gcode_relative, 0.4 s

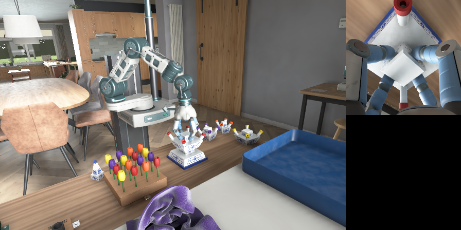R 451 33 872, 0 1 -100, 2 100 1, 44, tips 0 -31 156, 31 0 157, 0 32 158, -32 0 157. Base. Camera 1204 -551 1306, -78 53 -32, 57 82 -5

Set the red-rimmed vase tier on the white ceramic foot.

G91 G1 X-0.1 Y-0.5 Z-8.1 A0.0 B0.0 C0.0 S30.8
M100 (thumb) 0.0 -13.8 5.1
M100 (index) 22.1 0.0 10.6
M100 (middle) 0.0 22.9 10.7
M100 (ring) -23.6 0.0 9.3
